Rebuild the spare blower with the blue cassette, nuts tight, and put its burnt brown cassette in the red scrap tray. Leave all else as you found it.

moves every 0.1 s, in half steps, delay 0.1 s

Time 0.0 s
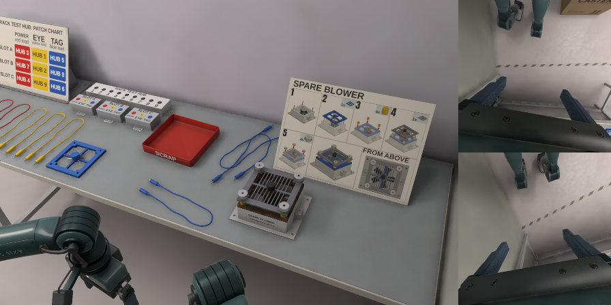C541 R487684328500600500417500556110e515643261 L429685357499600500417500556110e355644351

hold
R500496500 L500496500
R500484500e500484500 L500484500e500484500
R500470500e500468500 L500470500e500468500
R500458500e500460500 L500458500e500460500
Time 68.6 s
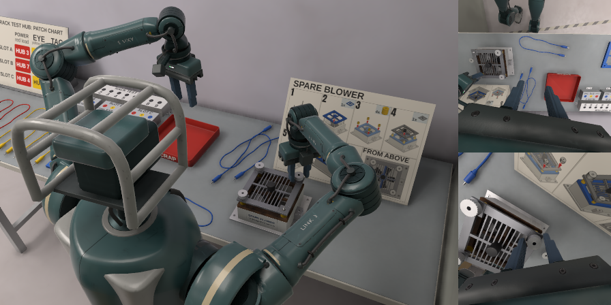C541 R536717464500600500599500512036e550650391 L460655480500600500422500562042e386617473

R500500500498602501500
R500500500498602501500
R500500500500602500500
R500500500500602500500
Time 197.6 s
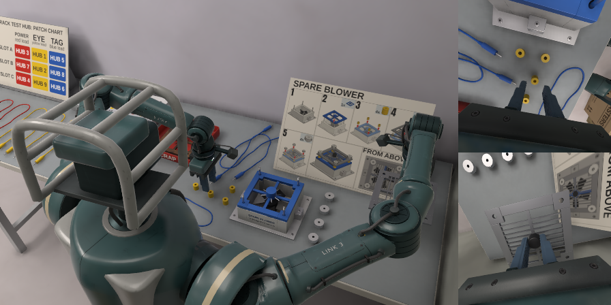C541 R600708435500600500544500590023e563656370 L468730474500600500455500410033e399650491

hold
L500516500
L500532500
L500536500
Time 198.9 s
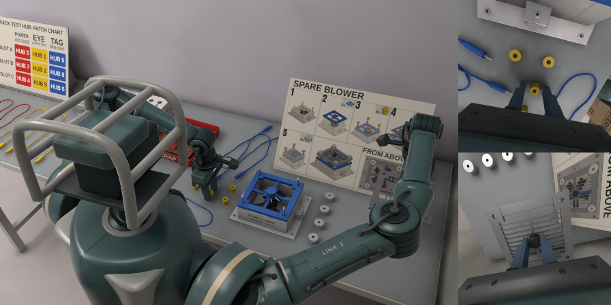C541 R600708435500600500544500590023e563656370 L468740474500600500456500410025e401655492

hold
hold
hold
L500500500500500500493
L500500500500500500504
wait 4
L500470500e495480496
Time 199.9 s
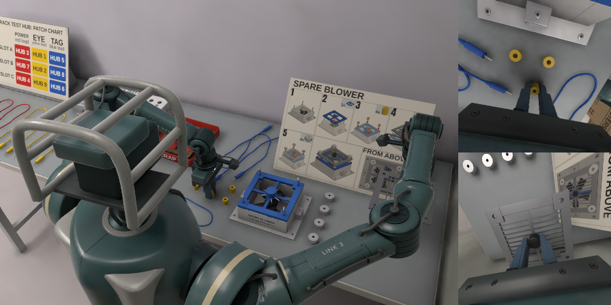C541 R600708435500600500544500590023e563656370 L468740474500600500456500410017e401655492

L502440499e490464493
L510416490
L520406483500500500500
L536410474
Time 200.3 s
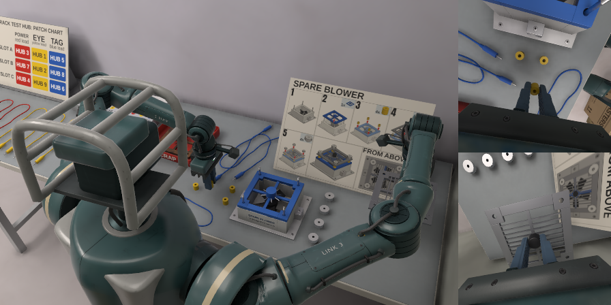C541 R600708435500600500544500590023e563656370 L471723472500600500455500410017e400646490

L552422463
L565438453
L576454448e582466478
L581470444e591474472
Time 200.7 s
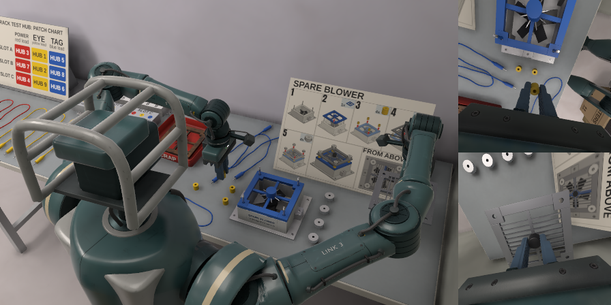C541 R600708435500600500544500590023e563655370 L484709462500600500456500410017e414638486

L584480442e590482467
L584484442e589490463
L586482441e587496460
L584484439e585500454
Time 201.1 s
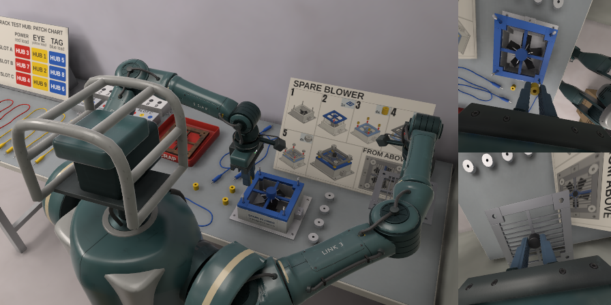C541 R600708435500600500544500590023e563655370 L503704449499600500456500410017e435636478

L581486442
L574492449
L561502458
L536512474
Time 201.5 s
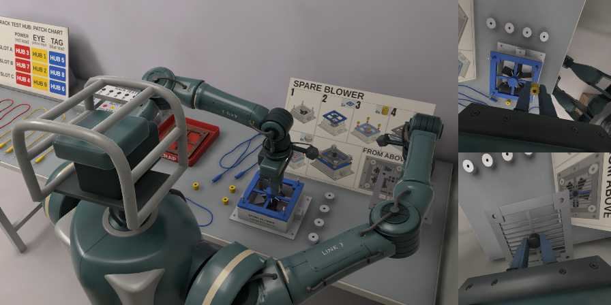C541 R600708435500600500544500590023e563656370 L520703437499600500456500410017e451637467

L511518492
L500514500
hold
hold
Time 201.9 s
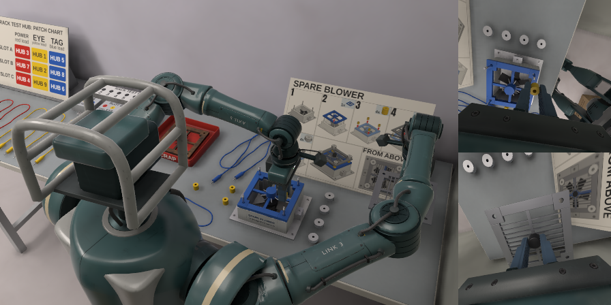C541 R600708435500600500544500590023e563656370 L521706436500600500456500410017e452639467

hold
L500520503
L501542502
L501542502
L500532500
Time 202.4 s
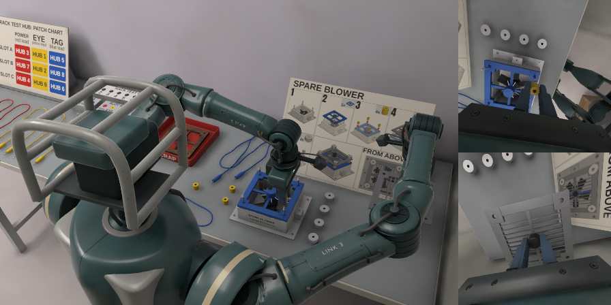C541 R600708435500600500544500590023e563656370 L521711437500600500455500410017e453642467

L500522500
L500520500
L500526500
L500532500
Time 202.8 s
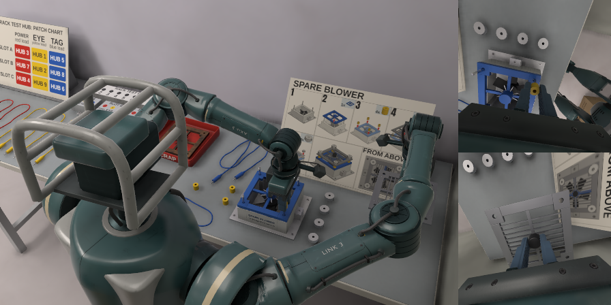C541 R600708435500600500544500590023e563656370 L521716437500600500455500410017e454644468

L500532500
L500530500
L500518500
hold
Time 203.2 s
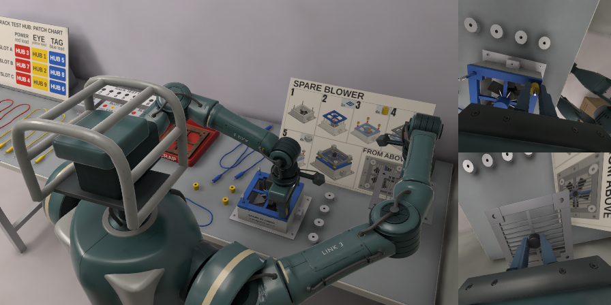C541 R600708435500600500544500590023e563656370 L521723437500600500456500410017e455648468

hold
L500500500500500500517
hold
hold
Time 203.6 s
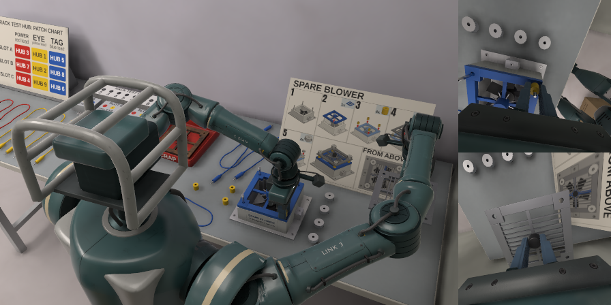C541 R600708435500600500544500590023e563656370 L521723437500600500455500410026e455648468

hold
L500486500
L500462500
L491436504
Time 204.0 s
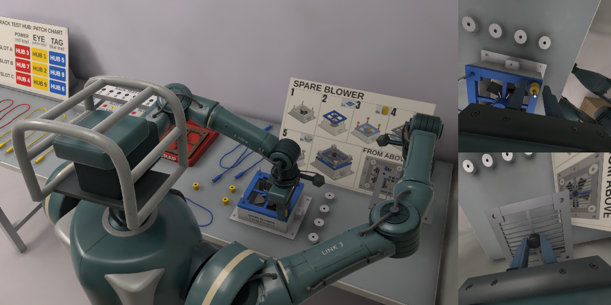C541 R600708435500600500544500590023e563656370 L521721437500600500455500410034e455646468

L478418514
L459422529e451452521
L437444546e431460535
L421470554
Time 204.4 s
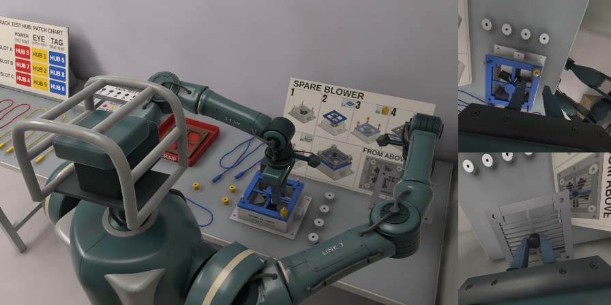C541 R600708435500600500544500590023e563656370 L515705441500600500456500410034e444636473

L413490560
L411500561
L411502561
L413500560e405502532
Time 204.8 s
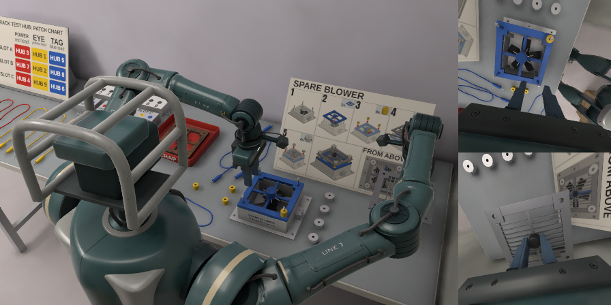C541 R600708435500600500544500590023e563656370 L496703455501600500456500410034e423636483

L412500563e401504524
L412502563e398510519
L413506560
L414516559
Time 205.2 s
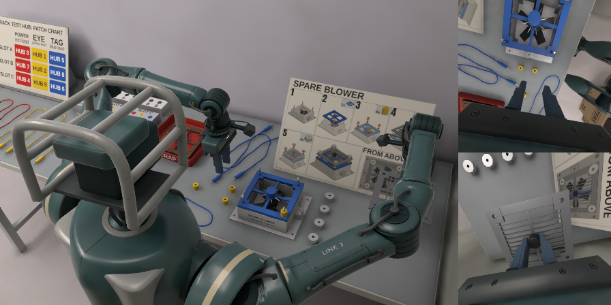C541 R600708435500600500544500590023e563656370 L479703467501600500456500410034e406637487

L419532558
L432556549
L448578537e450536502
L466584525
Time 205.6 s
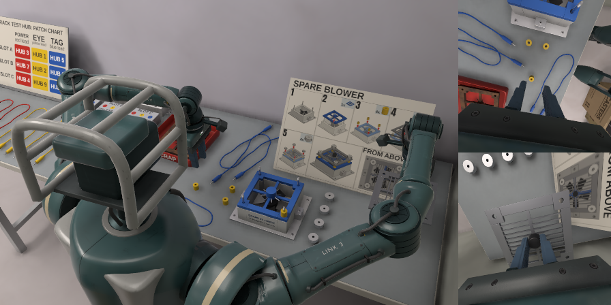C541 R600708435500600500544500590023e563656370 L460712480500600500456500410034e384647488

L482574513
L492558506
L498540501
L500524500
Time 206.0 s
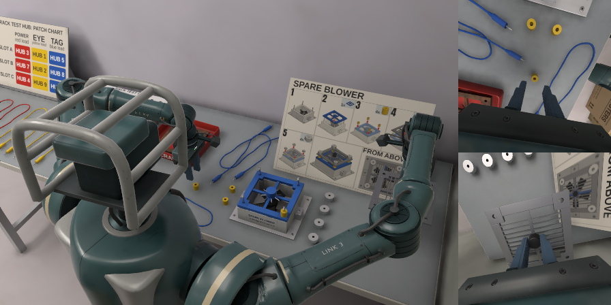C541 R600708435500600500544500590023e563656370 L456728483500600500455500410034e383652489

hold
hold
hold
hold
L502516499
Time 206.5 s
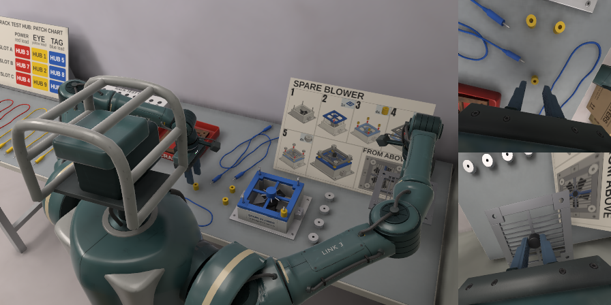C541 R600708435500600500544500590023e563656370 L456730483500600500456500410034e383653490

L502534499
L500536500
L500530500
L500526500
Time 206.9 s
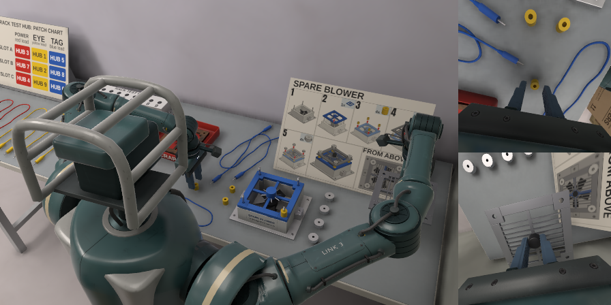C541 R600708435500600500544500590023e563656370 L456737483500600500456500410034e385656490

L498522501
L500514500
hold
hold
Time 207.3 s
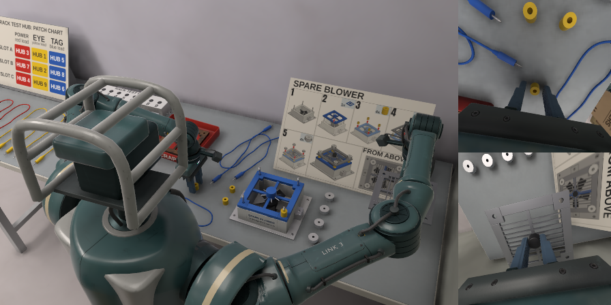C541 R600708435500600500544500590023e563656370 L456740483500600500456500410034e386657491

L499500498500500500478
hold
hold
hold
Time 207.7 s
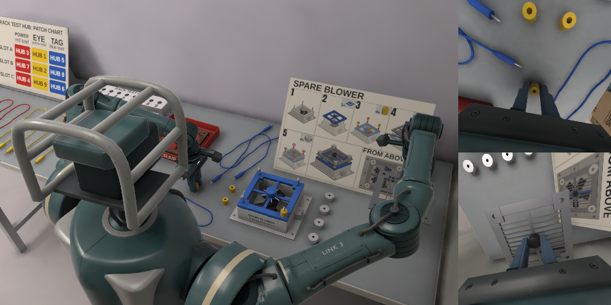C541 R600708435500600500544500590023e563656370 L456740483500600500456500410017e386657491

hold
hold
L500498500500500500493
L500498500500500500504
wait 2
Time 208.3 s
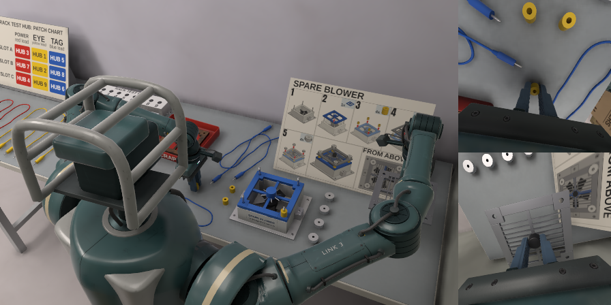C541 R600708435500600500544500590023e563656370 L456740483500600500456500410017e386657491

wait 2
L501470502
L504438499e488470494
L516416496e503460493
L533410491500500500500e521458495
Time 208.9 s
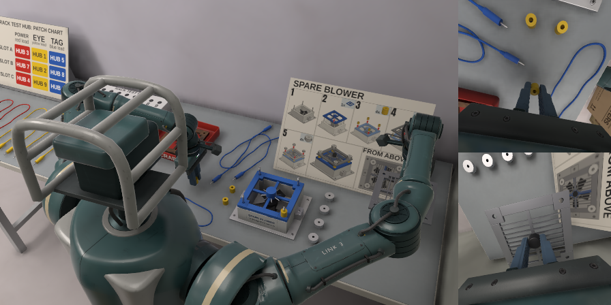C541 R600708435500600500544500590023e563656370 L458728482500600500456500410017e385652490

L554416486
L573430482
L588450479
L597466477
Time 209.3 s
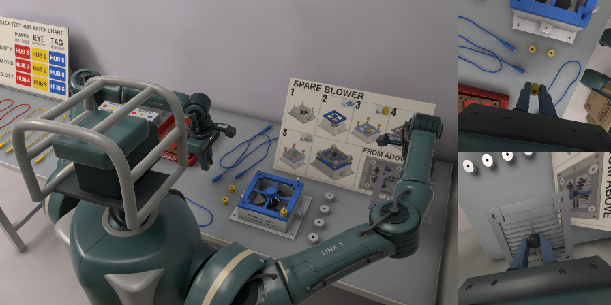C541 R600708435500600500544500590023e563656370 L470713479500600500456500410017e394645489

L600478478
L601482476e600486482
L603482475e602488474
L603482475e597498470
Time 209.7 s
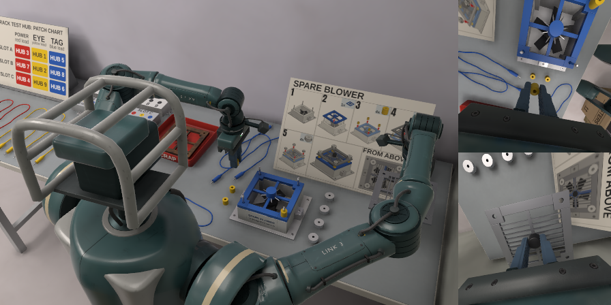C541 R600708435500600500544500590023e563655370 L496708473499600500456500410017e422641486

L603484475e595502464
L600484478
L601482476
L601482476
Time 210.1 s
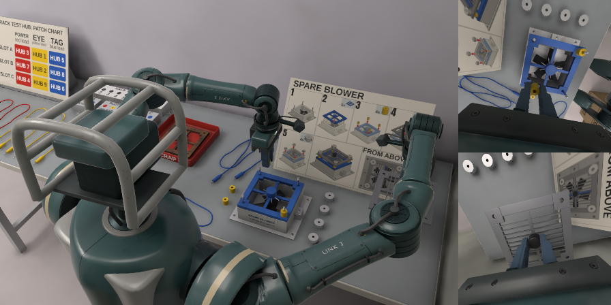C541 R600708435500600500544500590023e563655370 L518704467500600500456499410017e443642476

L592490481
L577500484
L543512491
L514518499
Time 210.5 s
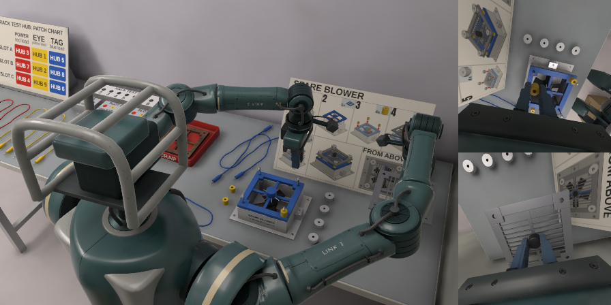C541 R600708435500600500544500590023e563655370 L534703463500600500455500410017e457646465

L501514504
hold
hold
hold
L500522500
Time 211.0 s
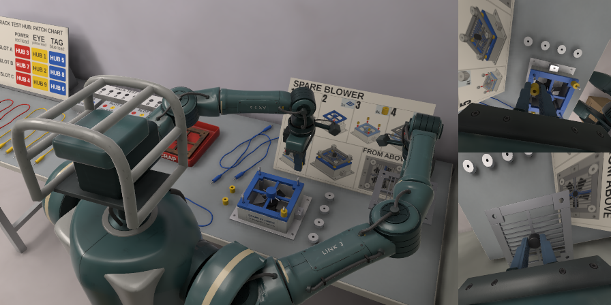C541 R600708435500600500544500590023e563655370 L535705464500600500455500410017e459648464

L500542500
L500542500
L500532500
L500524500
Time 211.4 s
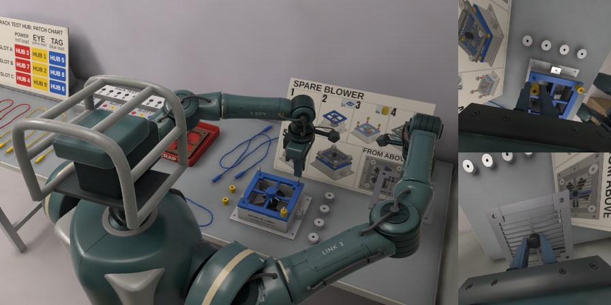C541 R600708435500600500544500590023e563655370 L535713464500600500455500410017e459652465

L500520500
L500524500
L498532501
L500534500
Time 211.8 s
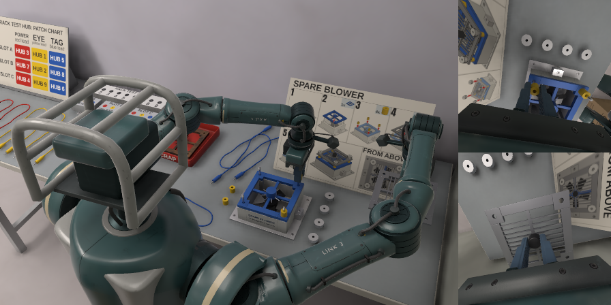C541 R600708435500600500544500590023e563655370 L535717464500600500455500410017e459654466

L500530500
L500516500
L500506500
hold
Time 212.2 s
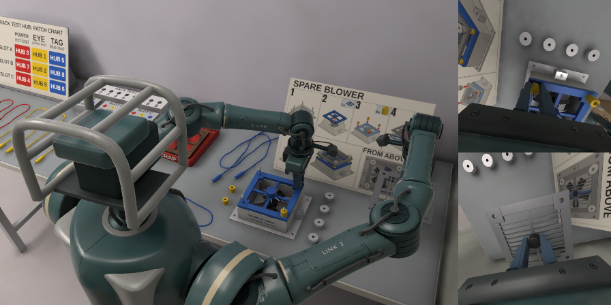C541 R600708435500600500544500590023e563655370 L535724464500600500456500410017e460657466

hold
L500500500500500500517
hold
hold
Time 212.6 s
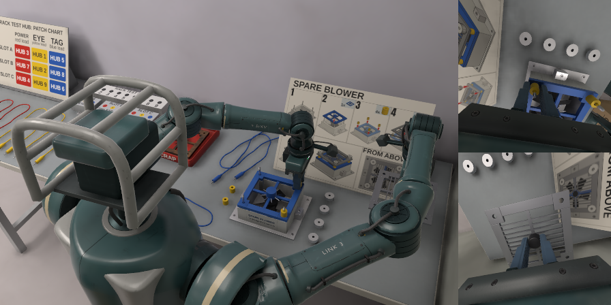C541 R600708435500600500544500590023e563655370 L535724464500600500455500410026e460657466

hold
L500496500
L500476500
L497450500
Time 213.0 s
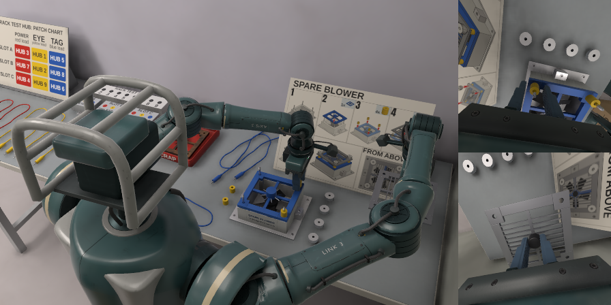C541 R600708435500600500544500590023e563655370 L535722464500600500455500410034e460656466

L485428503
L470418507
L444432515e446446534
L420454523
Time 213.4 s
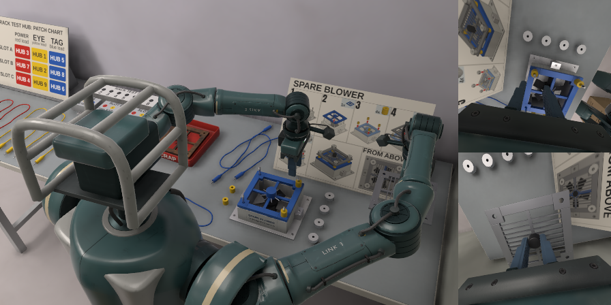C541 R600708435500600500544500590023e563656370 L528706465501600500455501410034e452646470

L405476526
L401494527
L401506527
L401514527
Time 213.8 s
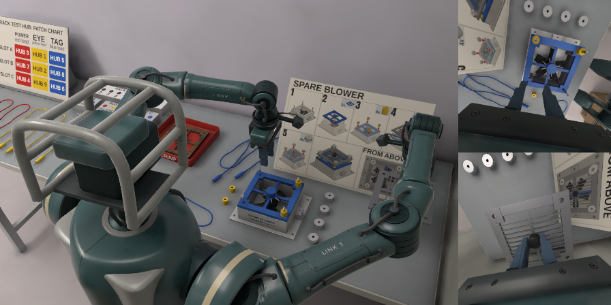C541 R600708435500600500544500590023e563656370 L510703471501600500456501410034e437641479

L405530526
L414550525e424512528
L434572518
L455584513
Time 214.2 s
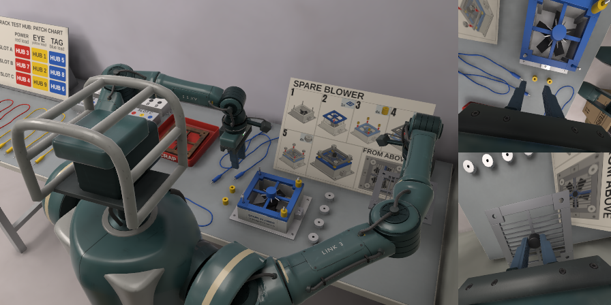C541 R600708435500600500544500590023e563655370 L490711476501600500456501410034e417642487

L475578506
L490562503
L496544501
L498530501
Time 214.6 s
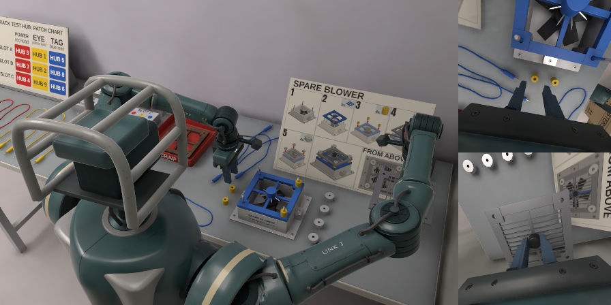C541 R600708435500600500544500590023e563655370 L485728477500600500456500410034e414650490

L500516500
hold
hold
hold
L500516500
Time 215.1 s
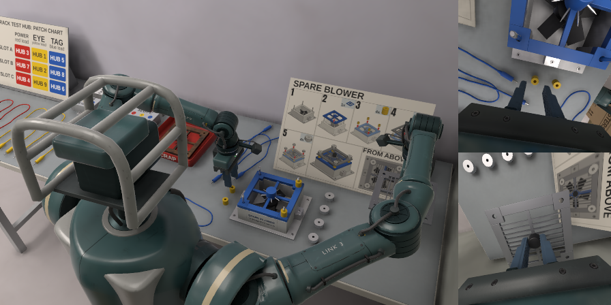C541 R600708435500600500544500590023e563655370 L485730477500600500456500410034e414651490

L502532499
L500536497
L499530498
L500526500
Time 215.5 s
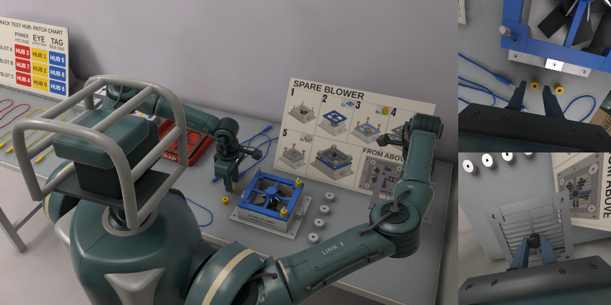C541 R600708435500600500544500590023e563655370 L485737477500600500456500410034e415655491

L500522500
L500512500e506498498
L500504500
hold
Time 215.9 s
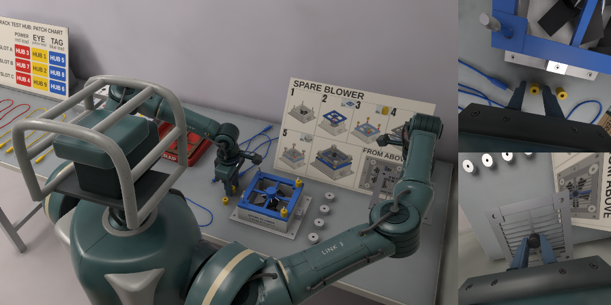C541 R600708435500600500544500590023e563656370 L485740477500600500455500410034e416655491

L498500501500500500478
hold
L500500500
hold
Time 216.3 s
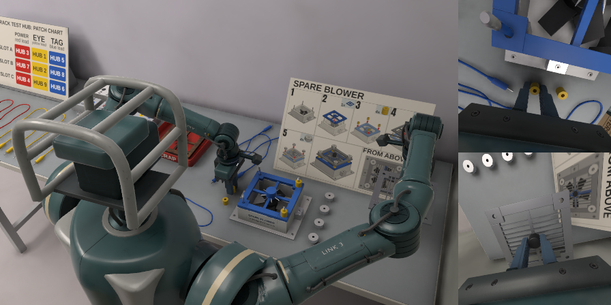C541 R600708435500600500544500590023e563656370 L485740477500600500456500410017e416655491

hold
hold
L500500500500500500493
L500500500500500500504
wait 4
L500472500
L502444499
L509422499
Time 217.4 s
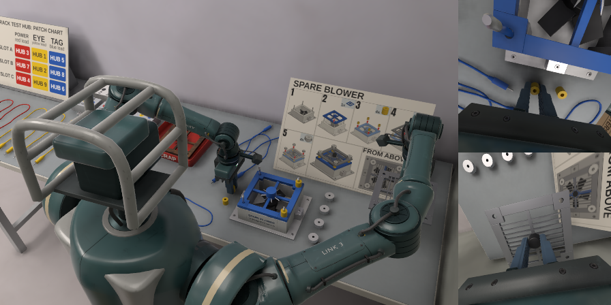C541 R600708435500600500544500590023e563656370 L485738477500600500456500410017e416654491

L517410500
L530408501
L543414498
L559424500
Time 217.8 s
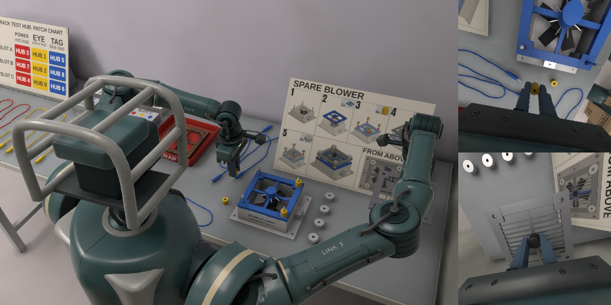C541 R600708435500600500544500590023e563656370 L490716477500600500456500410017e418645488

L569434500
L564454500
L554474500
L532498499
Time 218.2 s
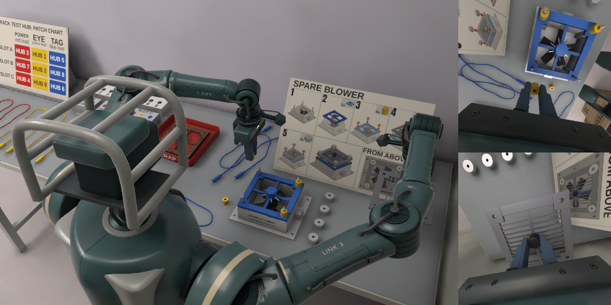C541 R600708435500600500544500590023e563656370 L503704477500600500456500410017e428642484

L510514500e509500496
hold
L498504501
hold
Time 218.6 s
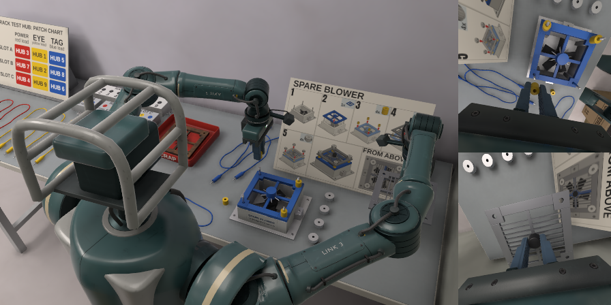C541 R600708435500600500544500590023e563655370 L507705477500600500456500410017e432642482

hold
L500522500
L500542500
L500542500
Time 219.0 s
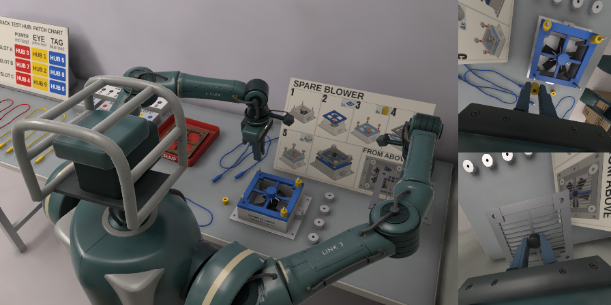C541 R600708435500600500544500590023e563656370 L507709477500600500455500410017e432644483

L500530500
L500524500
L500520500
L500524500
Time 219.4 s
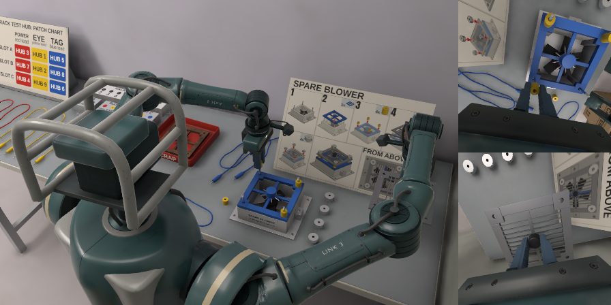C541 R600708435500600500544500590023e563656370 L507715477500600500456500410017e433647484

L500532500
L500534500
L500530500
L500518500
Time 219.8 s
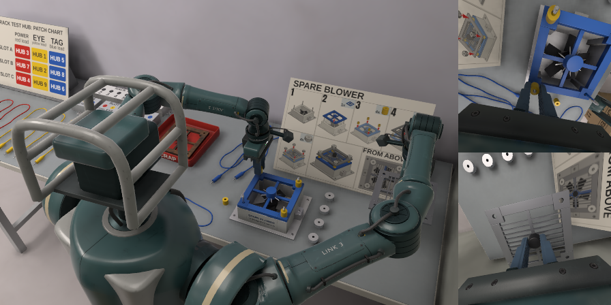C541 R600708435500600500544500590023e563656370 L507722478500600500456500410017e433650484

hold
hold
L500500500500500500517
hold
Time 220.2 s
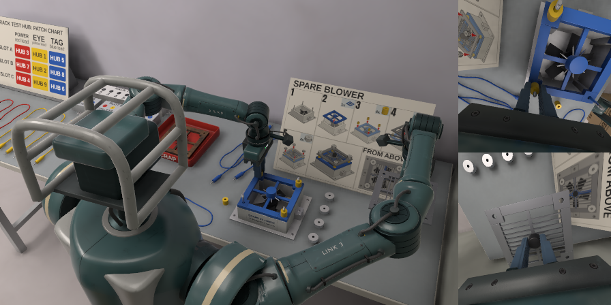C541 R600708435500600500544500590023e563656370 L507724477500600500456500410017e433651484

hold
hold
L500488500
L500466500
